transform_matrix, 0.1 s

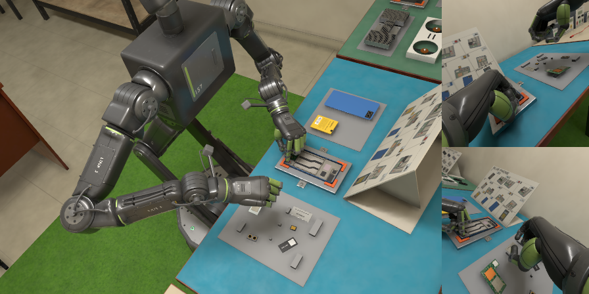R 405 -180 102, 19 45 -87, 84 38 38, 5, tips 17 33 106, 18 62 108, 6 43 74, -10 40 66, -22 39 59. L 363 -16 28, 23 -45 -86, -86 32 -40, 0, tips 21 -44 80, 17 -49 125, 6 -44 74, -10 -40 66, -22 -39 59. Base. Camera 750 -621 1010, -47 43 -77, 81 56 -18
right matrix: -0.502 0.843 0.192 0.405 0.807 0.378 0.454 -0.180 0.310 0.383 -0.870 0.102; gripper: 0.005; thumb: 0.017 0.033 0.106; index: 0.018 0.062 0.108; middle: 0.006 0.043 0.074; ring: -0.010 0.040 0.066; little: -0.022 0.039 0.059
left matrix: -0.458 -0.859 0.229 0.363 -0.831 0.323 -0.452 -0.016 0.314 -0.397 -0.862 0.028; gripper: 0.000; thumb: 0.021 -0.044 0.080; index: 0.017 -0.049 0.125; middle: 0.006 -0.044 0.074; ring: -0.010 -0.040 0.066; little: -0.022 -0.039 0.059
base: 0.000 0.000 0.000

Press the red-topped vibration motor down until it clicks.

right matrix: -0.502 0.844 0.191 0.405 0.807 0.377 0.454 -0.180 0.311 0.381 -0.870 0.102; index: 0.018 0.061 0.108; ring: -0.010 0.040 0.065
left matrix: -0.451 -0.867 0.210 0.361 -0.836 0.328 -0.439 -0.017 0.312 -0.374 -0.874 0.013; middle: 0.006 -0.043 0.074; little: -0.022 -0.038 0.060
